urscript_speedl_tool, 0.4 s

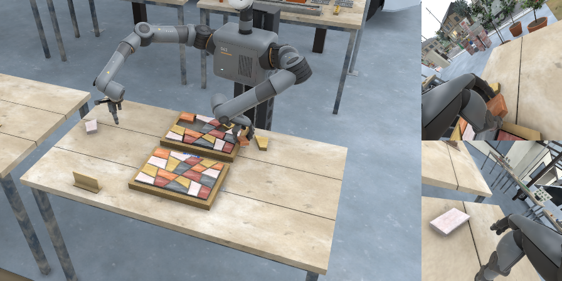R -469 1149 1624, 2 100 0, -34 1 94, 95, tips 16 -9 123, 29 102 125, 6 102 125, -13 40 67. L 141 1136 1428, 1 100 -1, -94 1 -34, 40, tips 17 -17 124, 26 -73 125, 6 -73 125, -14 -43 56. Base. Camera 1190, 0 63 78, 100 0 0

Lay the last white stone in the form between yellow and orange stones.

speedl(in_tool([0.214, 0.056, 0.027, 0.01, 0.00, -0.43]), a=5) # right
rq_move(5) # right
set_thumb([0.000, 0.000, 0.000]) # right
set_index([0.000, 0.000, 0.000]) # right
set_middle([0.000, 0.000, 0.000]) # right
set_ring([0.000, 0.000, 0.000]) # right
speedl(in_tool([-0.210, 0.052, -0.001, 0.00, 0.00, -0.71]), a=5) # left
rq_move(188) # left
set_thumb([0.000, 0.000, 0.000]) # left
set_index([0.000, 0.000, 0.000]) # left
set_middle([0.000, 0.000, 0.000]) # left
set_ring([0.000, 0.000, 0.000]) # left
set_base([0.000, 0.000, 0.000])
